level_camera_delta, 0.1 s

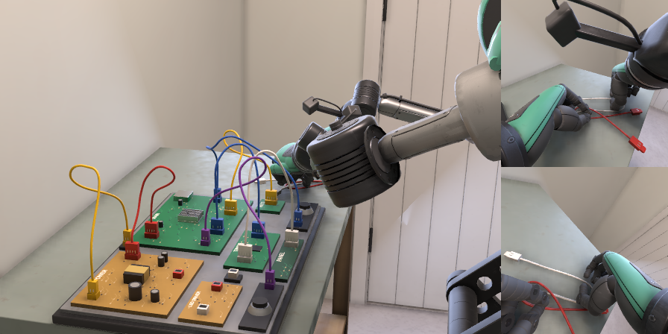R 150 519 1455, -17 99 -3, -23 -1 97, 4, tips 17 33 106, 18 61 108, 7 43 74, -10 40 66, -21 39 60. L 111 500 1374, 26 83 49, 69 20 -70, 0, tips 15 -45 123, 21 -52 126, 7 -45 63, -10 -43 56, -22 -42 51. Base. Camera 514, 0 32 95, 100 0 0

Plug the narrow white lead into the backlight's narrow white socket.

R500502500500500500499t500500500i500500500m499500499r499500500l500500500 L500502500500500500501t501485494i498517492m500500500r500500500l500500500 B500500500
